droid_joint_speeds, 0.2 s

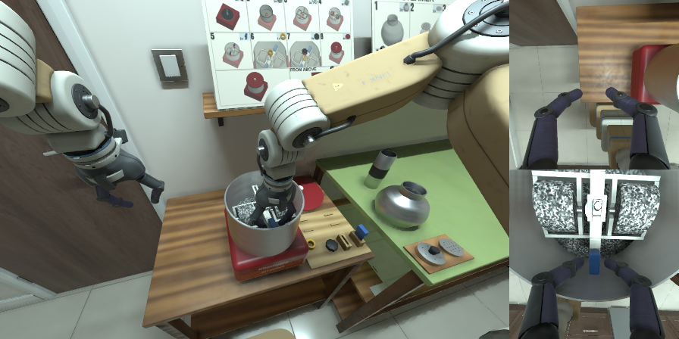R joints 126 12 -115 110 -63 25 -86, 355 -132 227, 0 -1 -100, 4 -100 1, 31, tips 0 -24 146, 0 23 147. L joints 143 14 -121 106 -62 29 -90, 420 164 326, 24 2 -97, 3 -100 -2, 35, tips 0 26 146, 0 -26 147. Torso joints 434. Base. Head -14 38. Camera 112 -21 616, 76 -19 -62, -24 -97 0

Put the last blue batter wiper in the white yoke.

[0.22, 0.03, 0.11, -0.06, -0.11, 0.28, -0.06, 0.75, 0.000, 0.000, 0.000, 0.000, 0.000, 0.000, 0.00, 0.00, 0.00, 0.00, 0.00, 0.00, 0.00, 0.71, 0.000, 0.000, 0.000, 0.000, 0.000, 0.000, 0.000, 0.000, 0.000, 0.00, 0.00, 0.00]
